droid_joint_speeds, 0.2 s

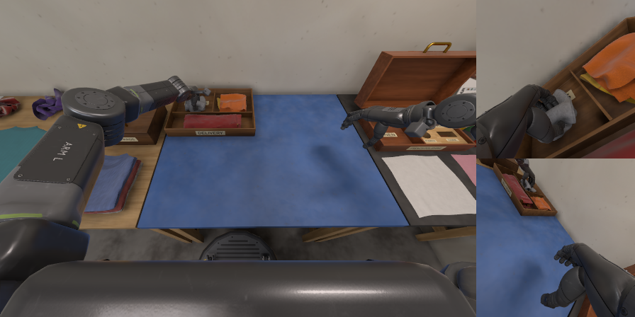R joints 65 88 -65 107 98 -47 -15, 443 -398 148, 7 4 -100, 86 50 8, 76, tips 15 1 124, 21 92 125, 4 92 125, -13 92 122, -27 94 108. L joints 87 16 -120 40 76 -27 46, 747 207 35, 17 2 -98, -98 0 -17, 33, tips 16 -28 123, 20 -76 125, 4 -77 125, -12 -75 121, -27 -77 109. Torso joints 296. Base. Head 0 54. Camera 83 -2 554, 55 0 -84, 0 -100 0

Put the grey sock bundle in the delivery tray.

[0.00, 0.00, 0.00, 0.00, 0.00, 0.00, 0.00, 0.21, 0.000, 0.000, 0.000, 0.000, 0.000, 0.000, 0.000, 0.000, 0.000, 0.000, 0.000, 0.000, 0.000, 0.000, 0.000, 0.02, 0.02, 0.01, 0.05, 0.03, -0.08, -0.02, 0.65, -0.002, 0.011, 0.001, 0.000, 0.000, 0.000, 0.000, 0.000, 0.000, 0.000, 0.008, 0.000, 0.000, 0.007, 0.000, 0.000, 0.000, 0.000, 0.00, 0.00, 0.00]
